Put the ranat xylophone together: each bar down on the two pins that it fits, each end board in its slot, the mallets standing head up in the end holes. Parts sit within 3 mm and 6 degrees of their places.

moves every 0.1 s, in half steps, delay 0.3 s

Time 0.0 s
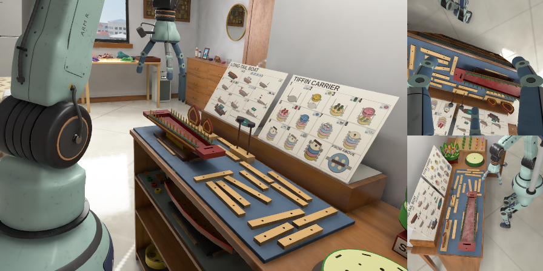C520 R468531483500600500468500595142t500418647i571541647m429541647e446457401

hold
B500501500
B501504501
B502508503
B503512504
B504516506
B505519507
B506522508
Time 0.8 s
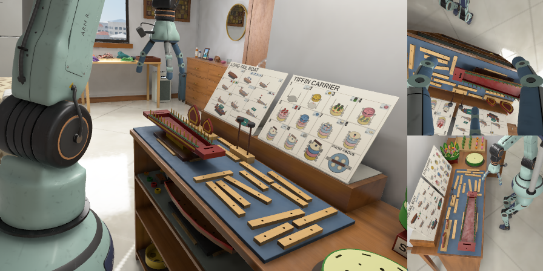C520 R467531486500600500467500594142t500418647i571541647m429541647e445457404

B506526509
B507529510
B507531510
B508532511
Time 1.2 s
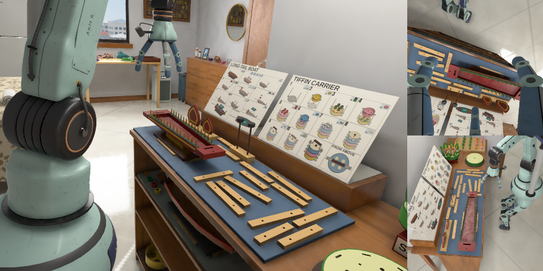C520 R464531496500600500465500594142t500418647i571541647m429541647e444457414

B509535512
B509536513
B509537513
B509538513
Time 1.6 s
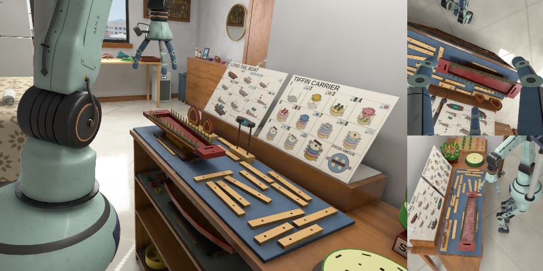C520 R458531511500600500462500592142t500418647i571541647m429541647e441457429

B509539513
B509538513
B509537513
B509536513
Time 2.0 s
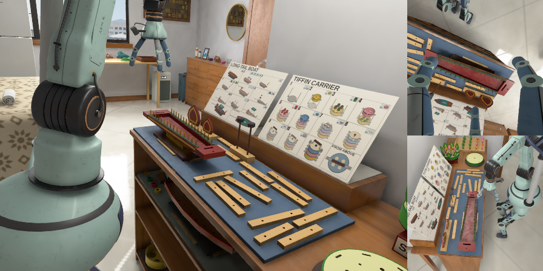C520 R451531529500600500458500591142t500418647i571541647m429541647e437457447

B508534512
B508533511
B507531511
B507528510
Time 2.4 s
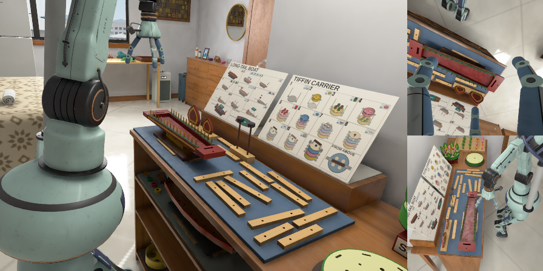C520 R443531546500600500455500589142t500418647i571541647m429541647e432457463

B506525509
B505522508
B505519507
B504516505
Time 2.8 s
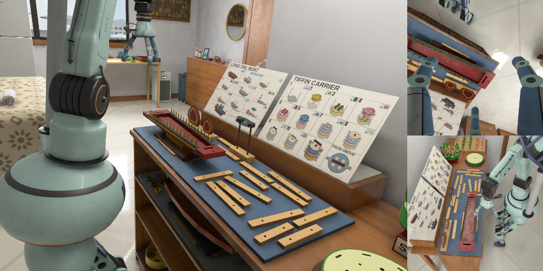C520 R436532560500600500452500588142t500418647i571541647m429541647e428457476

B503512504
B502508502
hold
hold
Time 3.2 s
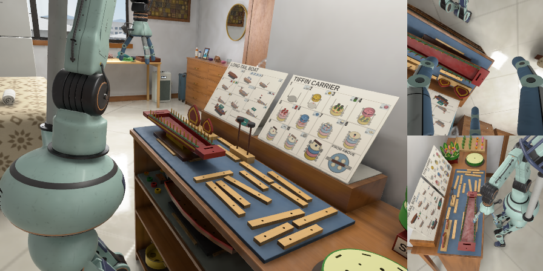C520 R432532568500600500450500587142t500418647i571541647m429541647e426457483

hold
hold
hold
R504502498500502500500t500501500i499500500m501500500
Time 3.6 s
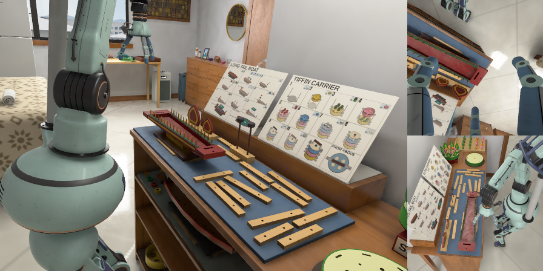C520 R431531569500600500450500587142t500418647i571541647m429541647e426457484

R521506483500508500500t500512500i490494500m510494500
R542514466500516500500
R559526453500522500500t500511499i491495499m509495499
R566536448500526500500t500507499i491495499m509495499
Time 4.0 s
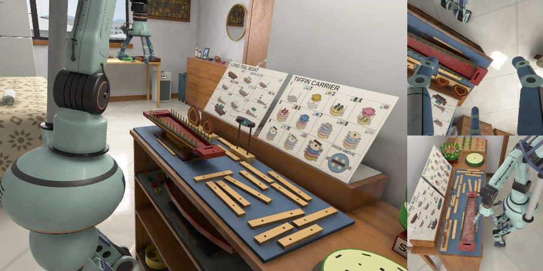C520 R432532569500600500451500587142t500419647i570541647m430541647e426456482

R568540447500526500500t500506500i490495500m510495500
R568542447498526499500t500505500i490494500m510494500
R568544447498526499500t500506500i489494500m511494500
R566544448499524497500t500507500i490494500m510494500
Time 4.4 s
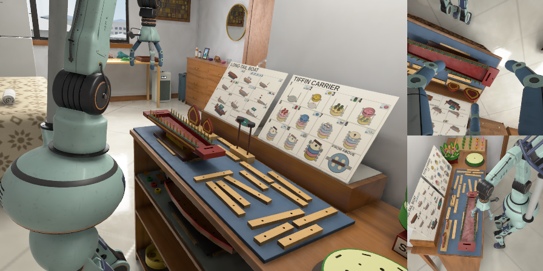C520 R443537560499600500465500594119t500432646i558534647m442534647e428455477

R568544447499526497500t500508500i490494500m510494500
R568544447498526499500t500508500i490494500m510494500
R566544448500526500500t500508500i490494500m510494500
R566546448501526498500t500509500i490494500m510494500
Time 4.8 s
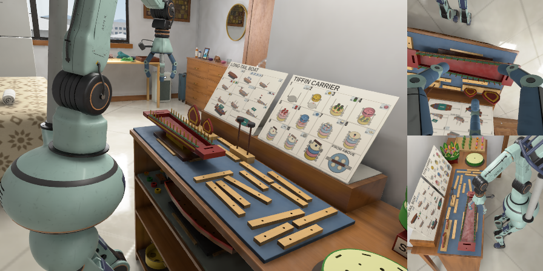C520 R460548547500600500486500599092t500441646i544526647m456526647e430454472

R565544447499526497500t500510500i490494500m510494500
R565544447498524499500t500512500i490494500m510494500
R568544447498524499500t500512500i496497500m504497500
R566544448498526499500t500512500i496498500m504498500
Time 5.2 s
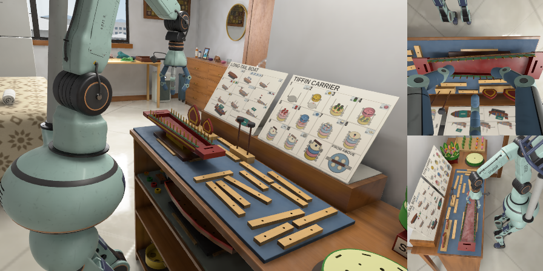C520 R475558535499600501506499600068t500451647i533519647m467519647e433455472

R566544448499526497500t500505500i499499500m501499500
R566544448499526497500t500507498i487493496m513493496
R566546448498526499500t500504500i499500500m501500500
R566544448498524499500t500509498i491495497m509495497
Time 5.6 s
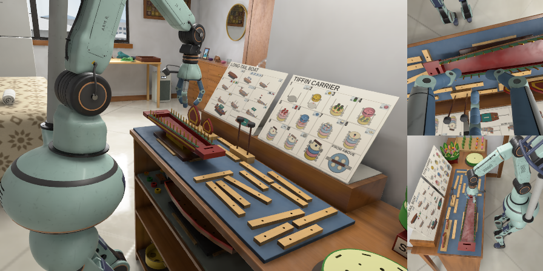C520 R489568524499600500525500597047t500466647i526515647m474515647e440457474

R566544448499524497500t500517494i484490491m516490491
R566544448499526497500t500500501i504502501m496502501
R566544448498526499500
R566544448500526500500
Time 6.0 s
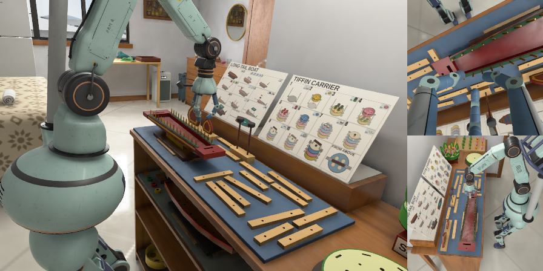C520 R504578512499600500543500590031t500473645i519511645m481511645e450461476

R566546448501526498500
R566544448499524497500
R565546447498524499500
R565546447498526499500
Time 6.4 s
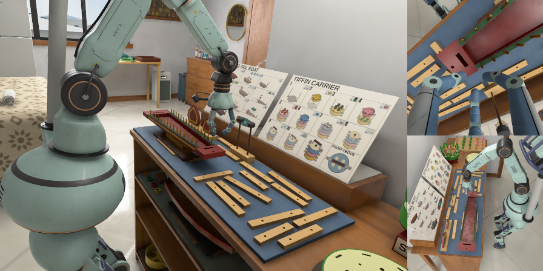C520 R517586502499600500559501581037t500472646i523513646m477513646e459465476

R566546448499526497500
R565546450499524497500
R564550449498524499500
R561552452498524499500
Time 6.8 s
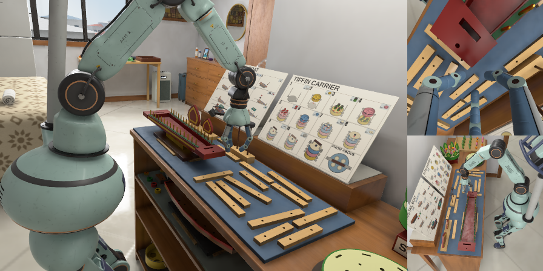C520 R534598489499600500575501566041t500472647i524514646m475514646e475476473

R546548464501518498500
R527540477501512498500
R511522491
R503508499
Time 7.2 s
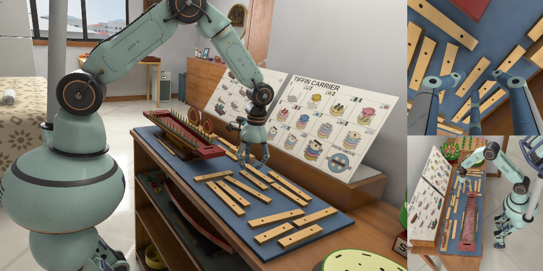C520 R547609479499600500585501552041t500472647i524514646m475514646e487487470

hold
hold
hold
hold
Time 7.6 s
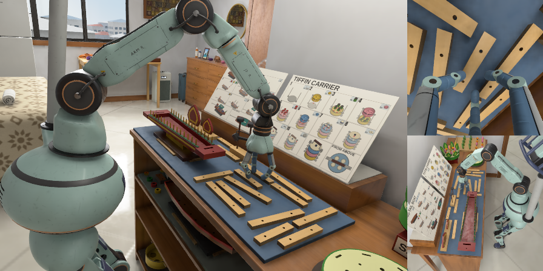C520 R550613477500600500587500549041t500472647i524514646m475514646e489489469

R488494507t500497500i503502500m497502500
R477490513500498500500
R473496515
R475506515500498500500
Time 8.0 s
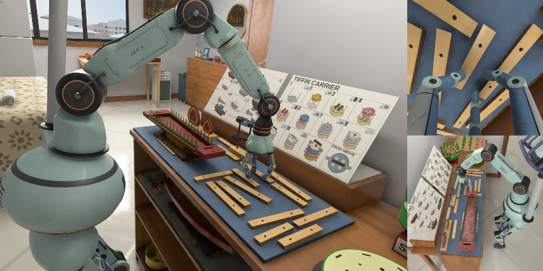C520 R549612478500600500587500549042t500471647i525514646m475514646e488488470

R484516509
R493522503
R500522500
R500516500
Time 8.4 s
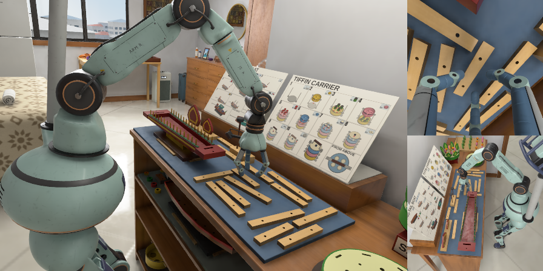C520 R544613480500600500586500550047t500469647i527516646m473516646e486486471

R500510500
hold
hold
hold
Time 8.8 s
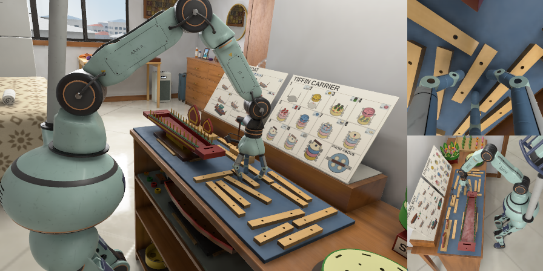C520 R544617480500600500586500550047t500469647i527516646m472516646e488489472

Rt500509500i492496500m508496500
hold
Rt500507500
Rt500503500i497498500m503498500
Rt500504499i497497500m504496500
Rt500506498i497495500m504495500
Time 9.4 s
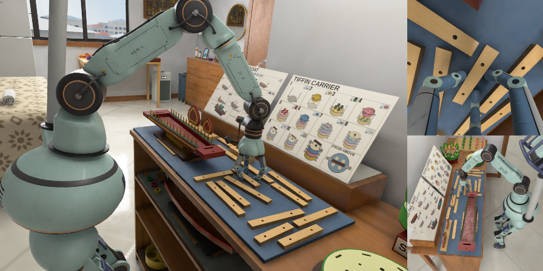C520 R544617480500600500586500550034t500475647i522513647m478513647e488489472

Rt500507497i496494499m505494499
Rt500508497i496494499m504493498
Rt500509496i497493498m503493497
Rt500510495i498493497m501493496
hold
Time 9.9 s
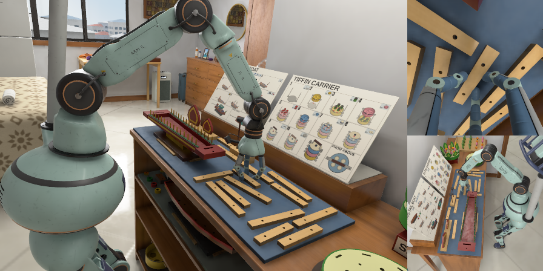C520 R544617480500600500586500550030t500476647i519512647m481512647e488489472

hold
R499472502500498500500
R496442502500496500500
R490420508500492500500
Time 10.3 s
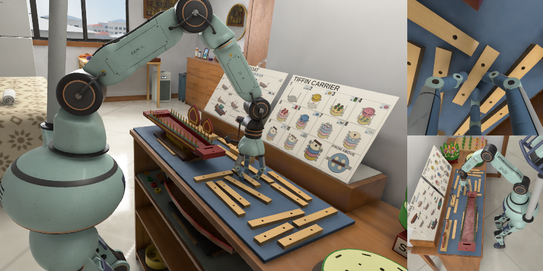C520 R544617480500600500586500550029t500476646i519511646m481511646e488489472

R483412515500484500500
R470412523500472500500
R458420534499460502500
R449444540499452502500
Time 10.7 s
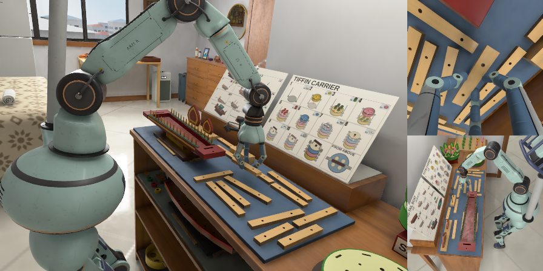C520 R542601482500600500583500556029t500476646i519511646m481511645e479479471

R445464545499448502500
R444478547499446502500
R441486547500444500500
R441490547502446501500
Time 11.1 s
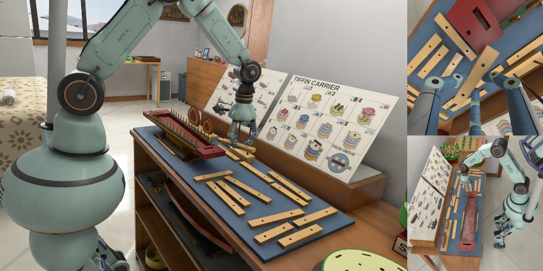C520 R531588490500600500559500581029t500476646i519511646m481511645e467469473

R441490547501446503500
R443490548499446502500
R442490546500446500500
R442490546502446501500
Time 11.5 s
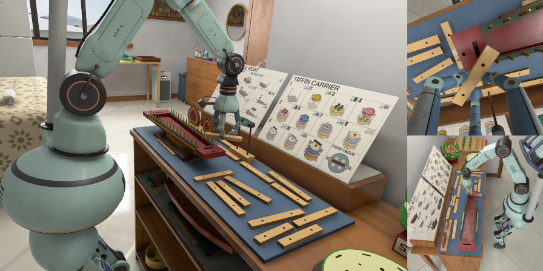C520 R518585501500600500520500598029t500476646i519511646m481511645e458465475

R442492546502446501500
R444496547500448500500
R448498542499452502500
R459504532501462503500
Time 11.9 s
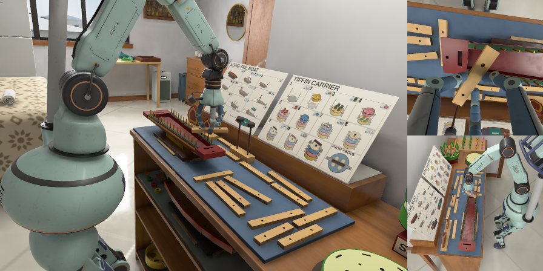C520 R505583511501600500478500598029t500476646i519511646m481511645e451461477

R474512521502476501500
R489512509502488501500
R498508503
R500506500
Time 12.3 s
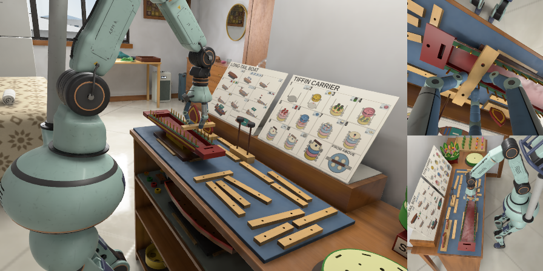C520 R496584518501600500451500587029t500476646i519511646m481511645e448461479

R500504500
R500502500
hold
hold
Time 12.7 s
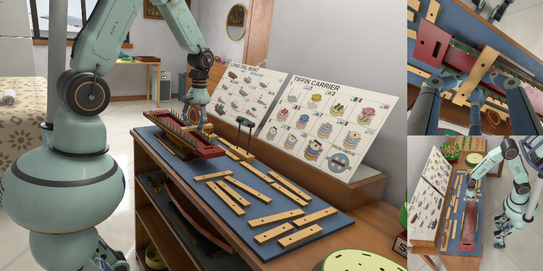C520 R495586518500600500450500587029t500476646i519511646m481511645e449461480

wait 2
R500502500496500499500
R501504498493500500500
R500508500494500501500
R500512500
R500516500497500501500
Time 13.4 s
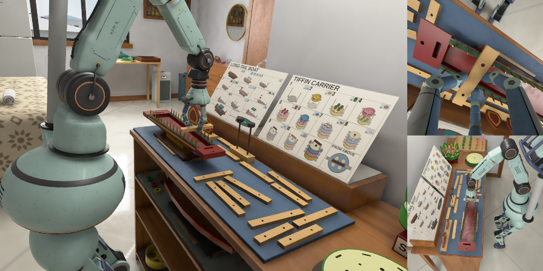C520 R495586518500600498450502587029t500476646i519511646m481511645e449462480

R500516500
R500516500
R501516498
hold
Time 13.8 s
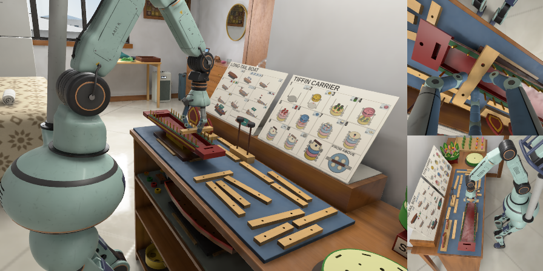C520 R495589518499600496450503586029t500476646i519511646m481511645e451463482

R500502500
hold
hold
Rt500501500i501500500m499500501
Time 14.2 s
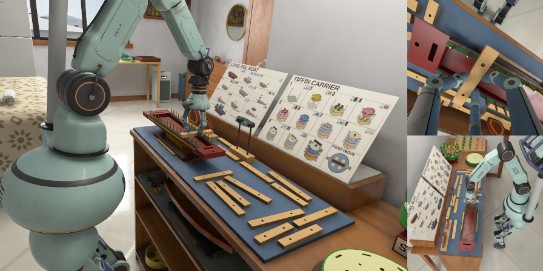C520 R495592518499600496450504586029t500476646i519511646m481511645e452464483

Rm500500501
R499500502t500499500i501500500m499500500
Rt500498499i503501500m497501499
Rt500497499
hold
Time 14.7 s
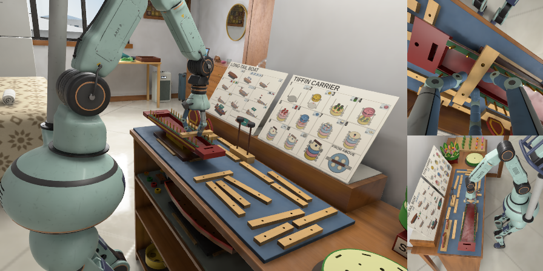C520 R495592518499600496450504586032t500474647i519512646m481512646e452464483

Rt500499500i503502500m498501500
Ri503501500m498501501
Rm498501501
Rm498501501
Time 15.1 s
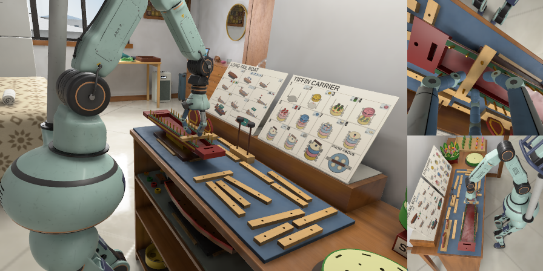C520 R495592518499600496450504586037t500472646i522513646m478513645e452464483

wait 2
R499498502
R499484504500498500500
R502472511500494500500
R511470537502478501500
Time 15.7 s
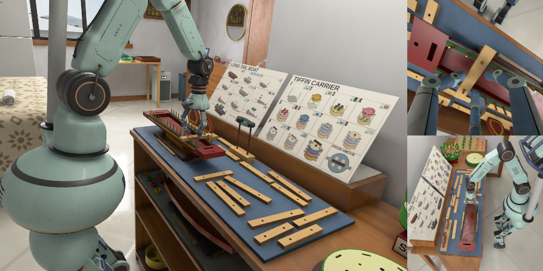C520 R495591519499600496450504586040t500472646i524514646m476514646e452464483

R519476564502462501500
R524488579502452501500
R526500586503448502500
R526508586503448502500
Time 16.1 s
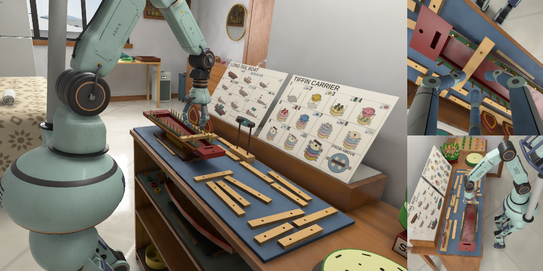C520 R497585526500600496437503577040t500472646i524514646m476514646e451464485

R525512587503448499500
R525520587503448499500
R526530586504448501500
R526546583504450501500
